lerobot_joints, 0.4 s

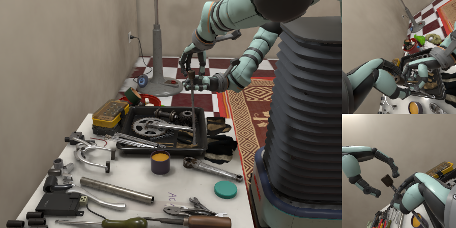R joints 31 11 -57 70 62 40 30, 492 80 605, 37 93 0, 93 -37 0, 0, tips 17 30 90, 16 45 92, 5 38 53. L joints 70 53 -78 112 53 -51 54, 483 70 648, -2 0 -100, -66 75 2, 42, tips 13 -12 104, 18 -66 105, 3 -67 106. Torso joints 117. Camera 483 937 969, 7 -88 -46, -100 -8 0
{"right_j1.pos": 31.5, "right_j2.pos": 11.5, "right_j3.pos": -57.2, "right_j4.pos": 69.6, "right_j5.pos": 61.8, "right_j6.pos": 40.3, "right_j7.pos": 30.5, "right_grip.pos": 0, "right_thumb_x.pos": 16.8, "right_thumb_y.pos": 29.9, "right_thumb_z.pos": 90.0, "right_index_x.pos": 15.8, "right_index_y.pos": 44.6, "right_index_z.pos": 91.6, "right_middle_x.pos": 5.4, "right_middle_y.pos": 37.5, "right_middle_z.pos": 52.5, "left_j1.pos": 70.2, "left_j2.pos": 53.4, "left_j3.pos": -78.4, "left_j4.pos": 112.1, "left_j5.pos": 53.0, "left_j6.pos": -51.3, "left_j7.pos": 54.3, "left_grip.pos": 52, "left_thumb_x.pos": 13.1, "left_thumb_y.pos": -12.0, "left_thumb_z.pos": 104.1, "left_index_x.pos": 18.0, "left_index_y.pos": -66.2, "left_index_z.pos": 105.0, "left_middle_x.pos": 2.9, "left_middle_y.pos": -66.6, "left_middle_z.pos": 105.6, "t1.pos": 117.2}

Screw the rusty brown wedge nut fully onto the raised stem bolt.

{"right_j1.pos": 31.5, "right_j2.pos": 11.5, "right_j3.pos": -57.2, "right_j4.pos": 69.5, "right_j5.pos": 61.8, "right_j6.pos": 40.3, "right_j7.pos": 30.5, "right_grip.pos": 0, "right_thumb_x.pos": 16.8, "right_thumb_y.pos": 38.9, "right_thumb_z.pos": 85.1, "right_index_x.pos": 17.0, "right_index_y.pos": 37.1, "right_index_z.pos": 87.2, "right_middle_x.pos": 5.4, "right_middle_y.pos": 37.6, "right_middle_z.pos": 52.5, "left_j1.pos": 57.7, "left_j2.pos": 38.1, "left_j3.pos": -65.5, "left_j4.pos": 114.2, "left_j5.pos": 47.4, "left_j6.pos": -106.0, "left_j7.pos": 116.3, "left_grip.pos": 52, "left_thumb_x.pos": 13.0, "left_thumb_y.pos": -12.2, "left_thumb_z.pos": 104.1, "left_index_x.pos": 18.0, "left_index_y.pos": -66.2, "left_index_z.pos": 105.0, "left_middle_x.pos": 2.9, "left_middle_y.pos": -66.8, "left_middle_z.pos": 105.7, "t1.pos": 117.2}
